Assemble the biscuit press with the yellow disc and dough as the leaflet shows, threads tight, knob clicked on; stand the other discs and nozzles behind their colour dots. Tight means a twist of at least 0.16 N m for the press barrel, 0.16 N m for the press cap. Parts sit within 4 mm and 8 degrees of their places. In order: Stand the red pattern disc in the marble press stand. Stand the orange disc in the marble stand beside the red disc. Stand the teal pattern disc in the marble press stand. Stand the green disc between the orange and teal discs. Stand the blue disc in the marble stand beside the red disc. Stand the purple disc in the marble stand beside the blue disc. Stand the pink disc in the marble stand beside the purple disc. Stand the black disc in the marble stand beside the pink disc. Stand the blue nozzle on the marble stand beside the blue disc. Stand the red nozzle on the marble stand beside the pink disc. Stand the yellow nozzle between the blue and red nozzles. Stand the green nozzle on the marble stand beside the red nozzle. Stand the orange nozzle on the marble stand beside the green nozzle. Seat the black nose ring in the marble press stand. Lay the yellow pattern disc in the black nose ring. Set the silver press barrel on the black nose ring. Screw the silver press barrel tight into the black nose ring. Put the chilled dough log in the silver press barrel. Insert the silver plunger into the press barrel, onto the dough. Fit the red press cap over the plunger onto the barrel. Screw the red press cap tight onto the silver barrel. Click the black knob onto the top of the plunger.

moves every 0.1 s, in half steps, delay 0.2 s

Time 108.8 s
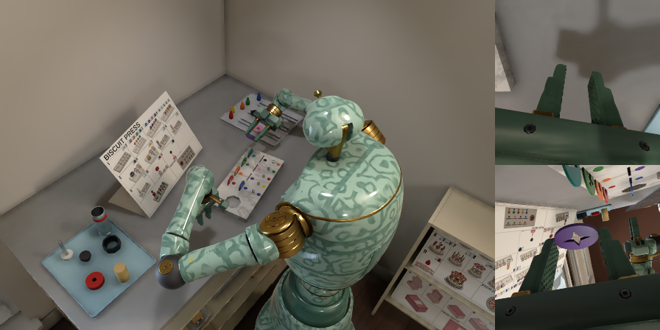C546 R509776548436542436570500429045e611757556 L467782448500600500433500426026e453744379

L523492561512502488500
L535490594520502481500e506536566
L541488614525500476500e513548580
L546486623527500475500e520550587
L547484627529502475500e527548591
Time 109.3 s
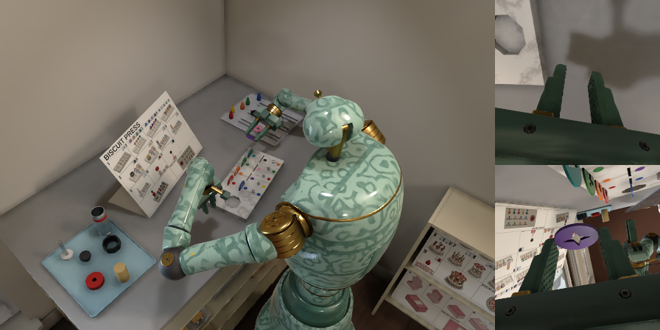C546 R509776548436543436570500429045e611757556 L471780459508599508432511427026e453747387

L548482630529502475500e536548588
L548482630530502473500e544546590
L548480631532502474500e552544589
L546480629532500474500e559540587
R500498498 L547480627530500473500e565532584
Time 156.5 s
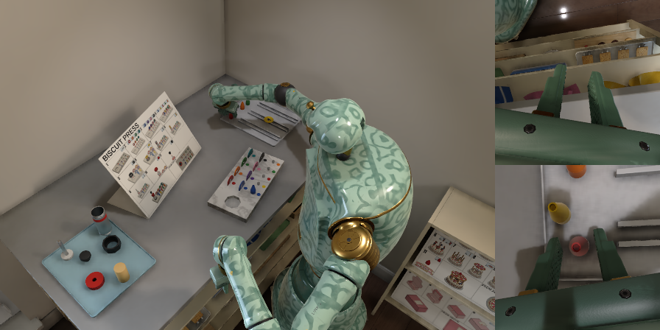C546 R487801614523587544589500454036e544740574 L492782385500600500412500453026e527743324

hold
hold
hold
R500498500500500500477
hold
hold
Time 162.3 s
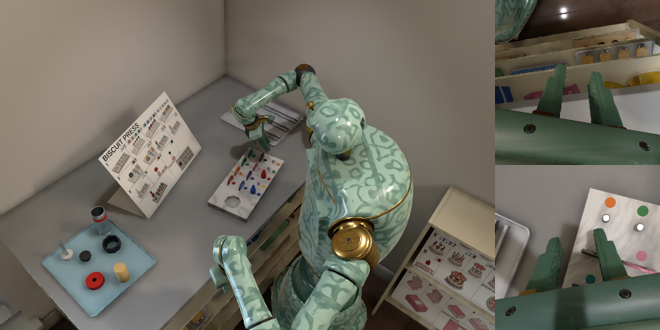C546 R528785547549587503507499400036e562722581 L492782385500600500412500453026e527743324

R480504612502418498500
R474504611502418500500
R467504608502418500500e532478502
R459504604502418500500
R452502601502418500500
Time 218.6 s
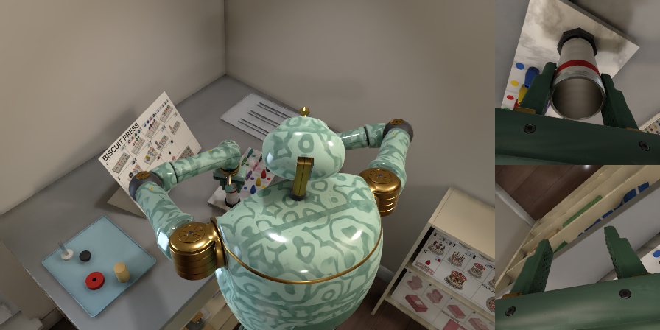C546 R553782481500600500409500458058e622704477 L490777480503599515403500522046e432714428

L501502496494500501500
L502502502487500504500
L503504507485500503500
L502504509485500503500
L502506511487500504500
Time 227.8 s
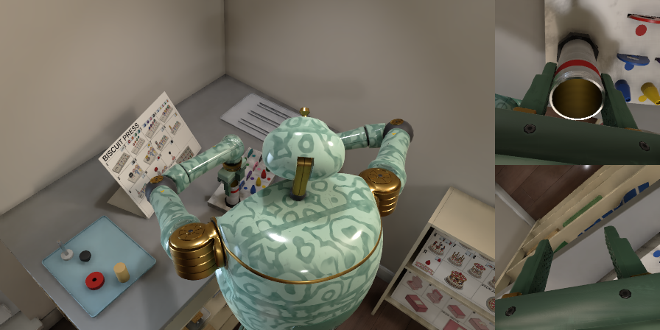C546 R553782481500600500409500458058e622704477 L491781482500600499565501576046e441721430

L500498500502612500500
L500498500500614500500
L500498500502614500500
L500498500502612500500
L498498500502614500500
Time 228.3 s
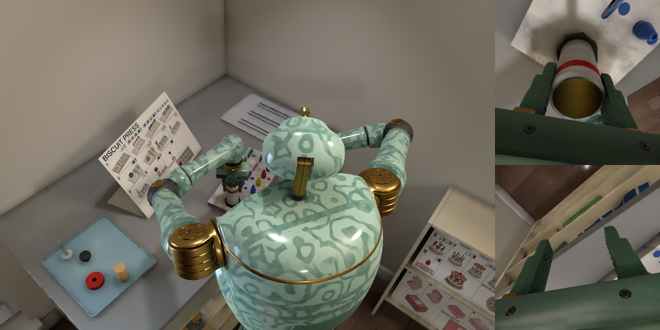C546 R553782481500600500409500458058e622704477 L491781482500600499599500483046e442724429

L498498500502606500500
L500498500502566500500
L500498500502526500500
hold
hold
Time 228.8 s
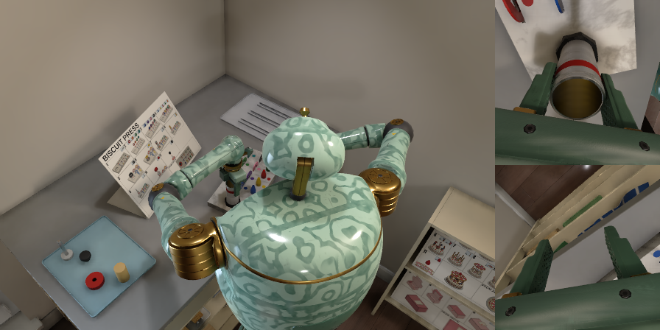C546 R553782481500600500409500458058e622704477 L491781482500600500556500417046e443727428

L500498502500472500513
L500498502500442500500
L500498500500416500500
L500500498500400500500
L500500498500392500500
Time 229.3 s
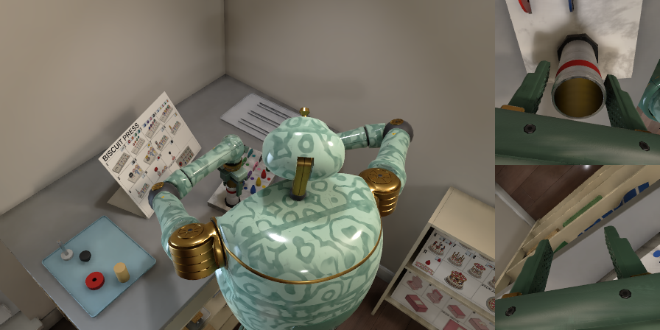C546 R553782481500600500409500458058e622704477 L491781482500600500576500435059e443726429

L498498500500388500500
L500498498500386500500e498494502
L500500498500388500500
L500500498500390500500
L498498500498388500500
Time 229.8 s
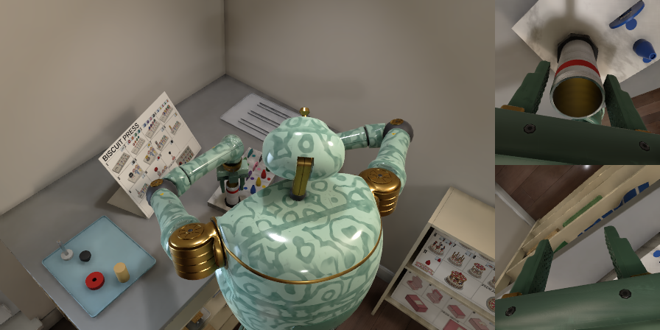C546 R553782481500600500409500458058e622704477 L491781482500600500596500528059e442724429

L500498500498386500500
L500500500498388500500
L500500498500388500500
L500498498500388500500
L500498498500390500500
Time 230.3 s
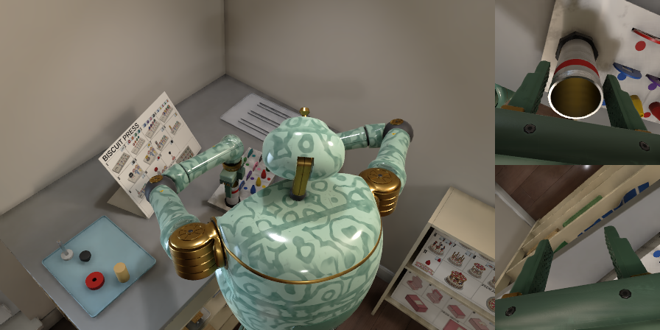C546 R553782481500600500409500458058e622704477 L491781482500600500526500597059e441721430

L500498500498388500500
L500500500498388500500
L500500500500388500500
L500498498500388500500
L500498498498390500500
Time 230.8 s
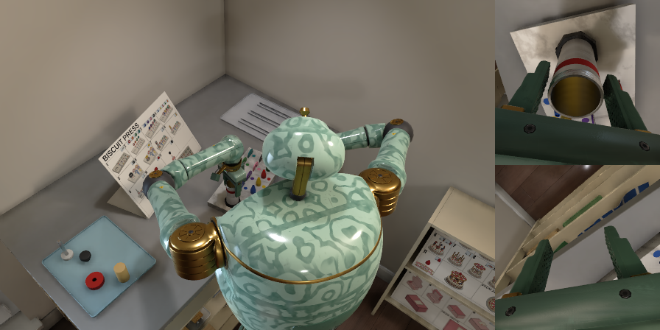C546 R553782481500600500409500458058e622704477 L491781482500600500431500573059e440717431

L500498500498388500500
L500500500500390500500
L500500498500388500500
L500498498500388500500
L500498498500390500500
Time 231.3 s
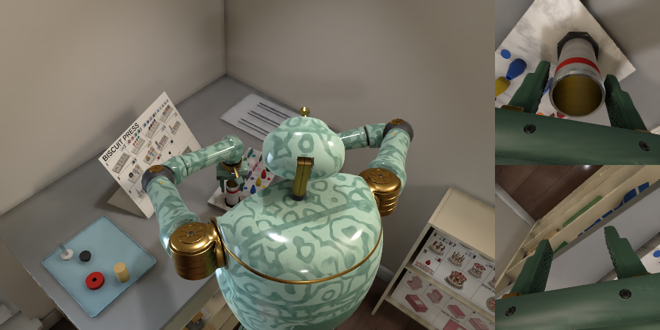C546 R553782481500600500409500458058e622704477 L491781482500600500402500480059e440713433

L500498500500394500500
L500500500500434500500
L500500500500474500500
hold
L500498498
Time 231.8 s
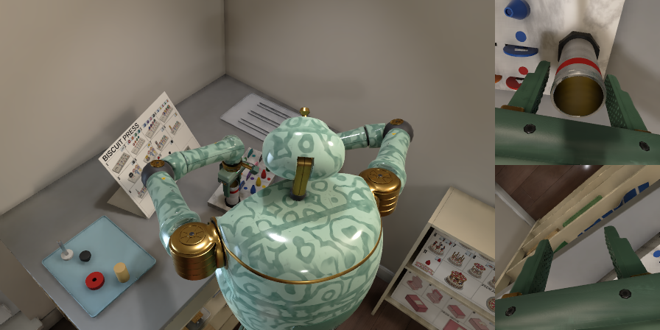C546 R553782481500600500409500458058e622704477 L491781482500600501447500415059e440708434

L500498498500506500481
L500498498500524500500
L498500498500548500500
L500500500500578500500
L500500500500598500500
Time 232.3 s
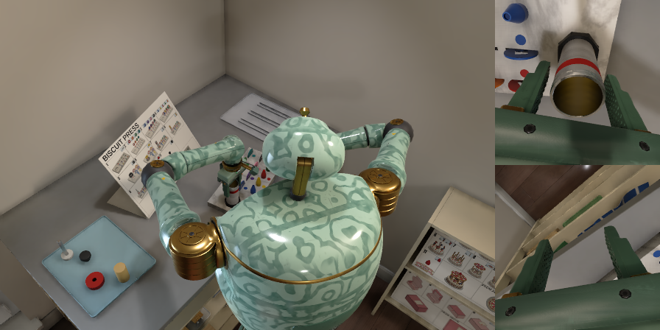C546 R553782481500600500409500458058e622704477 L491781482500600500441500419059e440709434

L500500500500610500500
L500500500500612500500
L502500500500612498492
L502500500502612498500
L502500500502612498500
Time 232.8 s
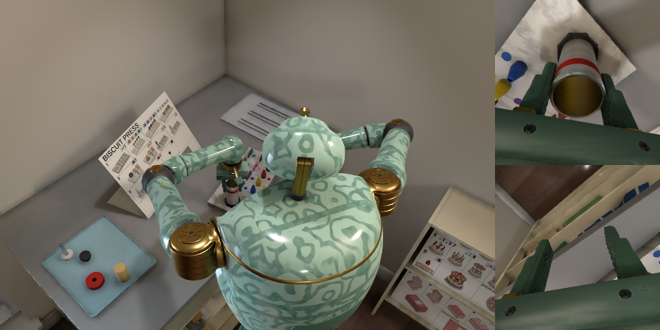C546 R553782481500600500409500458058e622704477 L491781482500600500400500503046e440713433

L502500500502614500500
L502500500502612500500
L502500500500612498500
L502498498500612498500
L502498498502612498500
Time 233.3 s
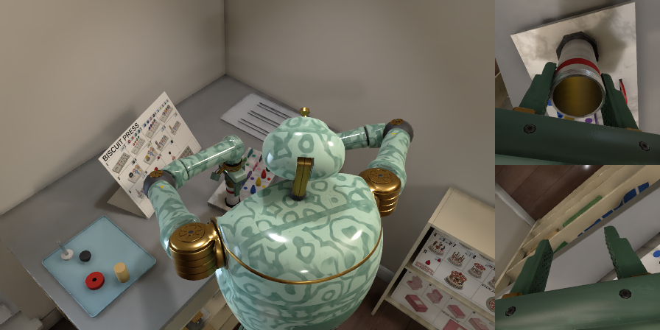C546 R553782481500600500409500458058e622704477 L491781482500600499451500587046e440717432

L502500498502612498500
L500500498500612498500
L500498498500612500500
L500498498500612500500
L500498498500612500500
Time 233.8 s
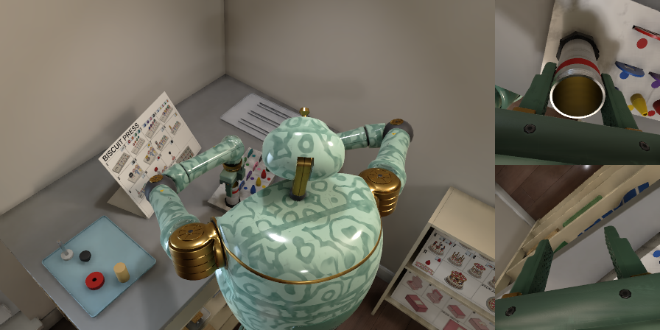C546 R553782481500600500409500458058e622704477 L491781482500600500540500592046e441720430

L500498498500614498500
L500498498500612500500
L500498500500612500500
L498498500500612500500
L498498500500612500500
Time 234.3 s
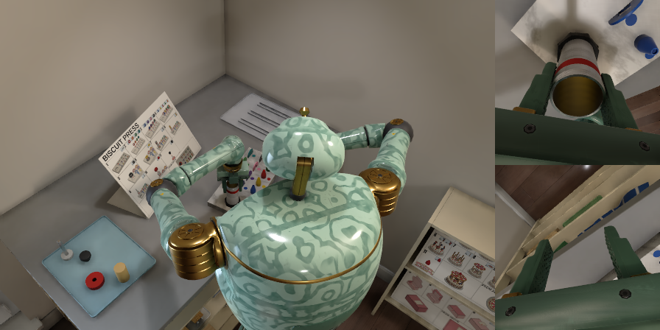C546 R553782481500600500409500458058e622704477 L491781482499600500600501503046e442724429

L498498500500612500500
L498500500500606500500
L498500500500566500500
L500498500502526500500
hold
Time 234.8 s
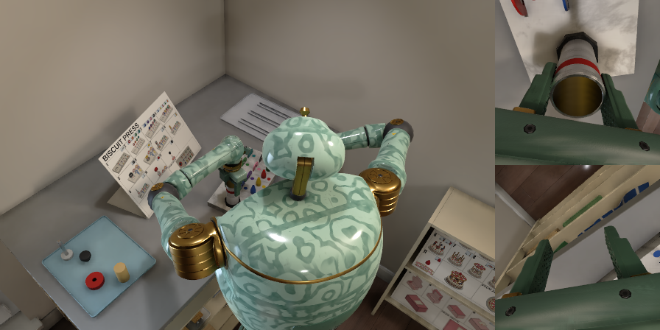C546 R553782481500600500409500458058e622704477 L491782482500600500565500424046e442727428

hold
L500500500500472500513
L500500500500442500500
L502500500500414500500e502498502
L502500500500396500500
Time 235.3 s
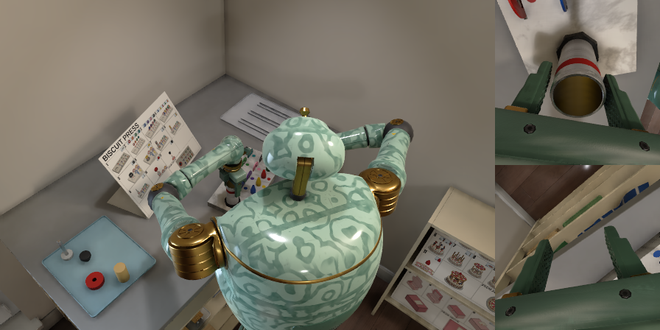C546 R553782481500600500409500458058e622704477 L491782482500600500566500425059e442727428

L502500500500390500500
L500498500500388500500
L500498500500388500500
L500500498500386500500
L500500498500386500500
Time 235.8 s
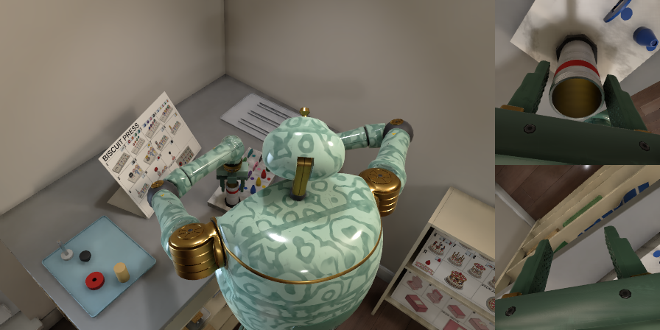C546 R553782481500600500409500458058e622704477 L491782482500600500599500510059e442725429

L500498498500386500500
L498498500500388500500
L500500500500386500500
L500500500500388500500
L500498498498388498500
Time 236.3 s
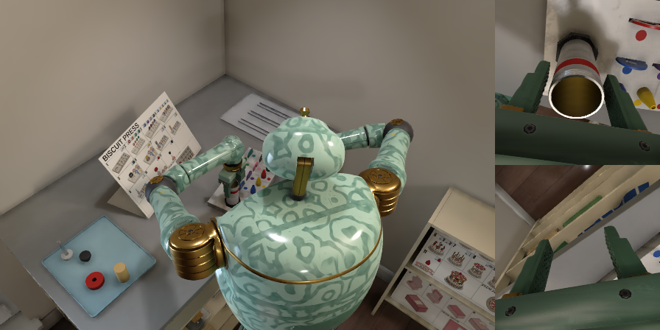C546 R553782481500600500409500458058e622704477 L491782482500600500542500591059e441721430

L500498498498386498500
L500498498500388500500
L500500498500386502500
L500500498500388500500
L500498500500386500500e500492502
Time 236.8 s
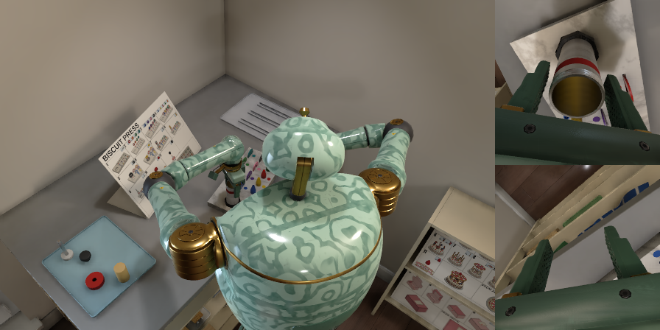C546 R553782481500600500409500458058e622704477 L491782482500600500452500588059e440718431

L500498500498386500500
L500500498498386498500
L500500498500386500500
L500498500500386500500
L500498500500388500500
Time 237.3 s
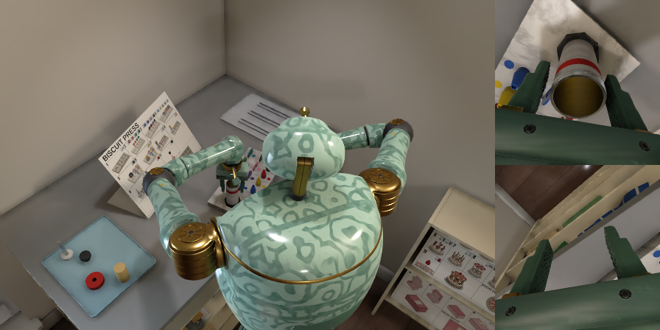C546 R553782481500600500409500458058e622704477 L491782482500600500400500504059e440715432

L500498500500388500500
L500500498500394500500
L500500498500434500500
L500498498500474500500
hold
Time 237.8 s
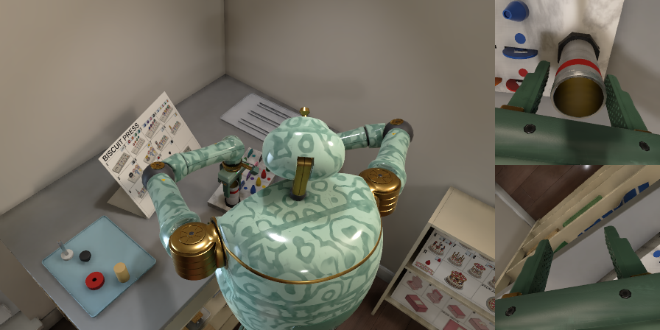C546 R553782481500600500409500458058e622704477 L491782482500600500450500414059e440710434

hold
hold
hold
L500500500500524500480
L500500498500550500500
L500500498500576500500
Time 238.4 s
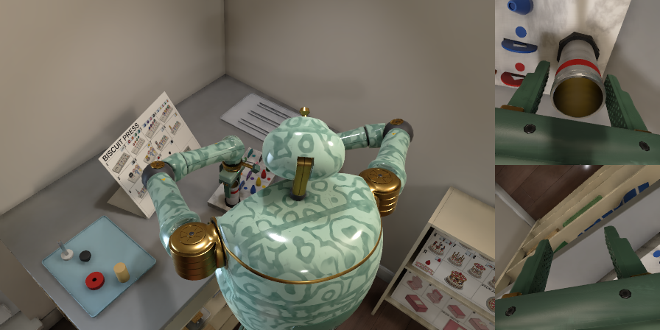C546 R553782481500600500409500458058e622704477 L491782482500600500452500412059e440710434

L500500500500592498500
L500500500500600500500
L500500500500602500492
L500500500500602500500
L500500500500604500500
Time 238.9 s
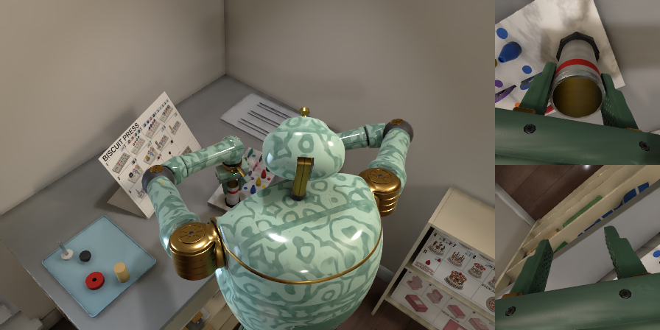C546 R553782481500600500409500458058e622704477 L491782482500600500408500461046e440713433

L500500500502604500500
L500500500502604500500
L500500500500602500500
L500500500500604500500
L500500500502602500500
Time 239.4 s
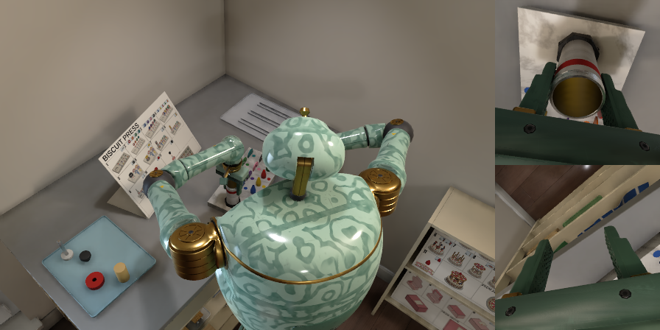C546 R553782481500600500409500458058e622704477 L491782482500600500414500552046e440716432

L500500500502602500500
L500500500502604500500
L500498500502602500500
L500498500502602500500
L500498500502604500500
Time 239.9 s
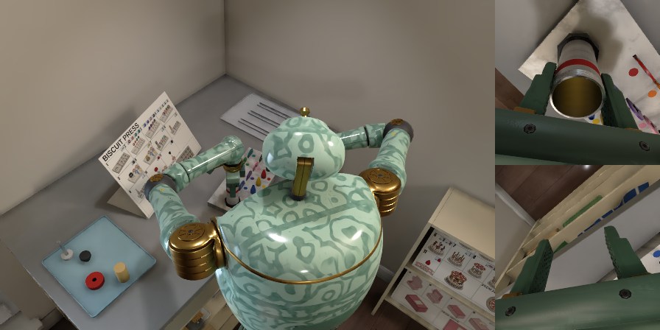C546 R553782481500600500409500458058e622704477 L491782482500600500492500600046e441720431

L500498500502604500500
L500498500500604500500
L500498500500602500500
L500500500502598498500
L500498500502578498500
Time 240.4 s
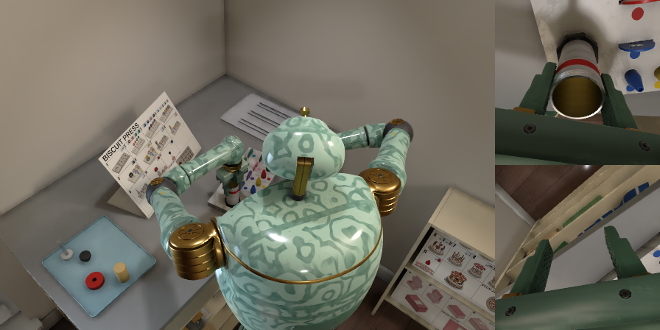C546 R553782481500600500409500458058e622704477 L491782482500600499581501558046e441723430

L500498500500554500500
L502498500500540500500
L500498500502536500500
L500498500502536498500
L500498500502538498500
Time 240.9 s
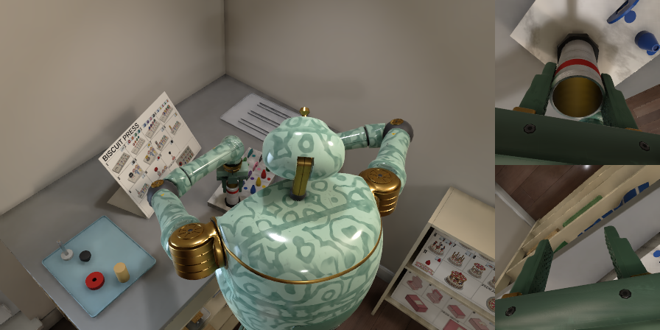C546 R553782481500600500409500458058e622704477 L491782482500600499600500507046e442724429

L502498500500538500500
L502498500500536500500
L500498500502536500500
L500498500502536498500
L500498500500538498500
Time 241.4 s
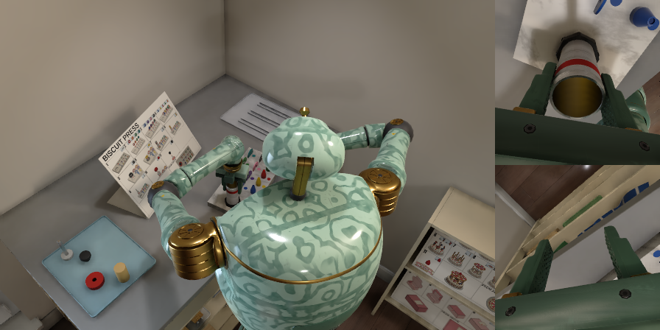C546 R553782481500600500409500458058e622704477 L491782482499600499596500473046e442725429

L500498500500538500500
L502498500502536500500
L500498500502536500500
L500498500502538498500
L500498500500538498500
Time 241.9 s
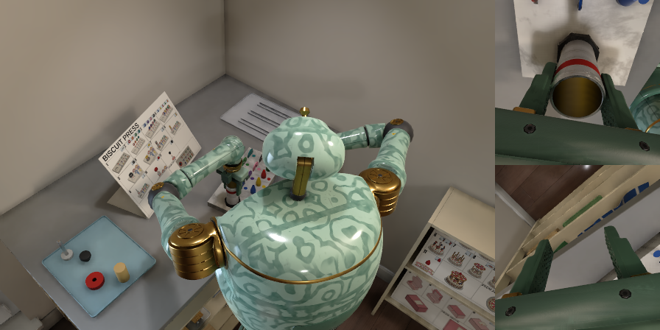C546 R553782481500600500409500458058e622704477 L491782482500600500580500440046e443726428

L500498500500538500500
L500498500500536500500
L500498500500524500500
L500500500500498500500
hold
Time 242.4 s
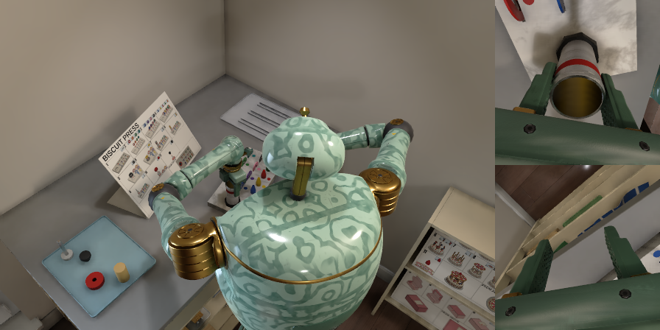C546 R553782481500600500409500458058e622704477 L491782482500600500557500418046e443727428

hold
hold
hold
L500498498500498500513
hold
hold
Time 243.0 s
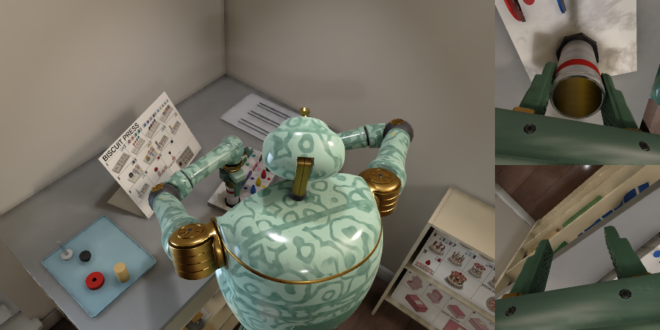C546 R553782481500600500409500458058e622704477 L491782482500600500559500419049e443727428

L500478500
L498450498
L481436482500494500500
L458436463500484500500
L434462442500472500500
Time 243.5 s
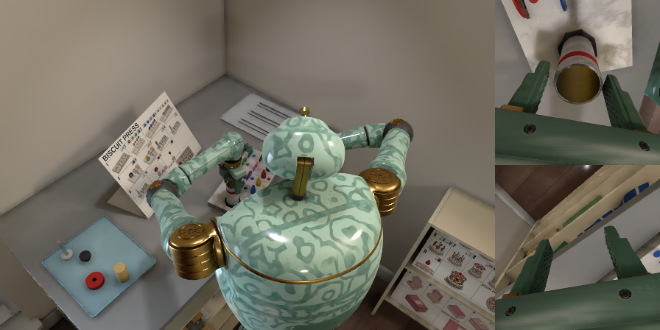C546 R553782481500600500409500458058e622704477 L491777482500600500560500420059e442724429

L414494426498464500500
L406512417498460500500
L404518416498460500500
L406518417498460502500
L406518417498460502500
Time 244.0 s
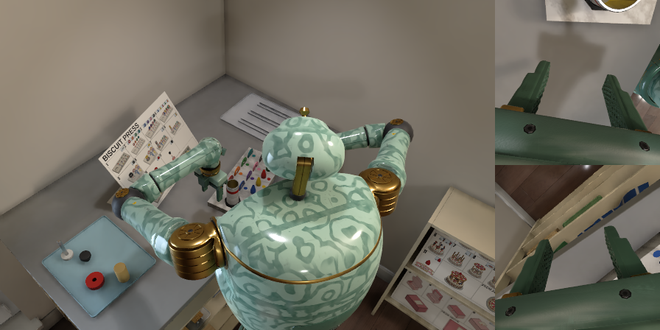C546 R553782481500600500409500458058e622704477 L473770467500600501578500437059e421719417

L406516415498460500500
L406516417498460500500
L406518417498460500500
L404518416498460500500
L406516417498460500500
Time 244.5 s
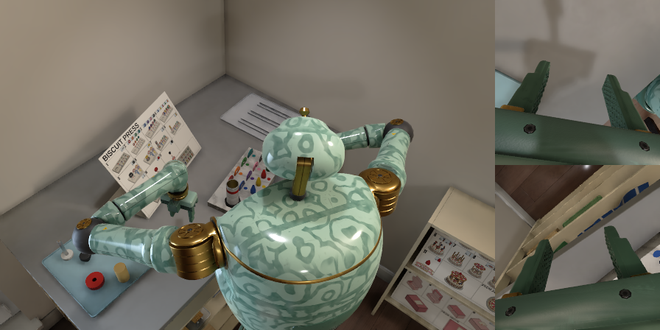C546 R553782481500600500409500458058e622704477 L446775443500600501596500472059e403717390

L408516417498460500500
L408516419500462502500
L408516419500462502500
L408516419500462500500
L411514424500462500500
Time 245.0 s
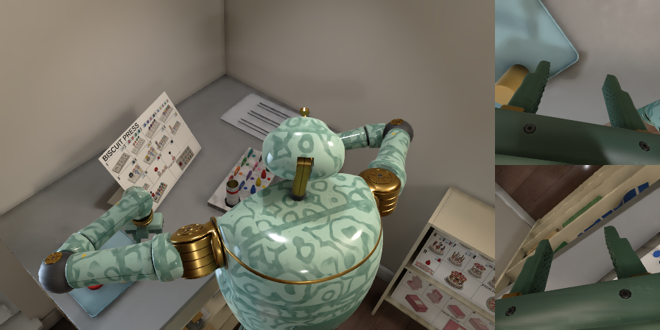C546 R553782481500600500409500458058e622704477 L422779422500600500600500508059e397707359

L429510437500470500500
L450508456498478500500
L470504474498488502500
hold
L498500498500500500500
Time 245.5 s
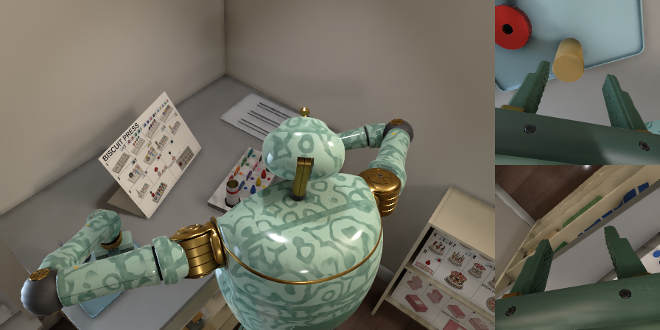C546 R553782481500600500409500459058e622704477 L404782406500600500594500534059e399695342

hold
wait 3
L502498500
L502498502
hold
hold
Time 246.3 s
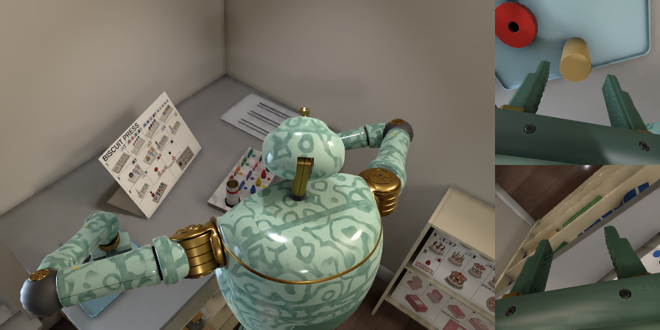C546 R553782481500600500409500458058e622704477 L402782405500600500594500535059e399694341

hold
L498512498500490500493
L496524497500482500500
L496530497500486500500
L496530497
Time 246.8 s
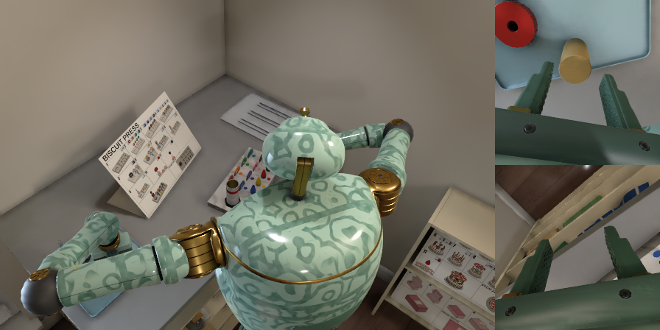C546 R553782481500600500409500458058e622704477 L402784405500600500592500540052e399695341

L500520498
hold
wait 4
L498498500
hold
hold
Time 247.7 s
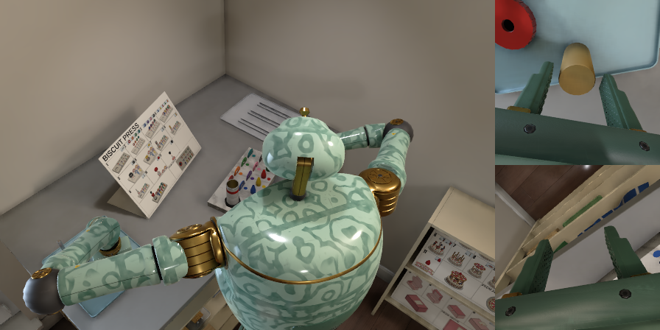C546 R553782481500600500409500458058e622704477 L402789405500600500590500543052e398697343

hold
L500500498500500500480
hold
hold
hold
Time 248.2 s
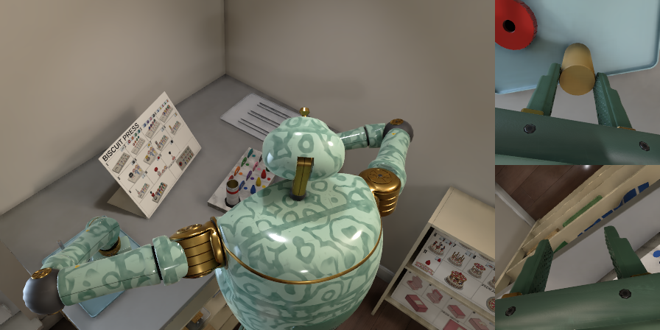C546 R553782481500600500409500458058e622704477 L402789405500600500590500543037e398697343

L502484500
L506458503
L523438519
L549430542500502500500
L572434561500504500500
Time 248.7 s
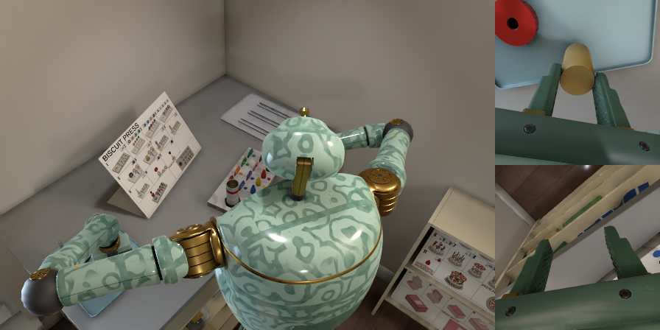C546 R553782481500600500409500458058e622704477 L402785405500600500590500543036e399695342

L582440571500504500500
L586446574500504500500
L587446576500504500500
L589450576500504500500e498538607
L589456576500506500500e505524619
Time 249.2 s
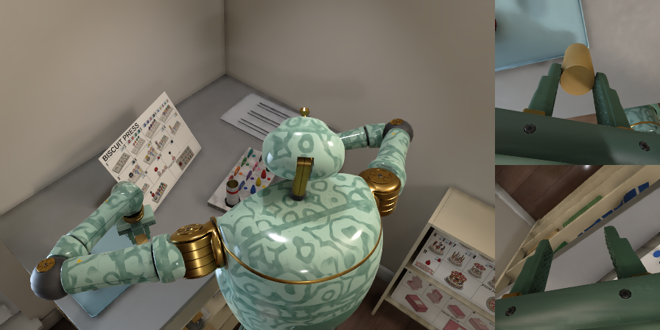C546 R553782481500600500409500459058e622704477 L420769420500600500591500541036e397702353

L591460577
L591464579500504498500
L593468579500504498500
L593474579500504500500
L595478579500504500500
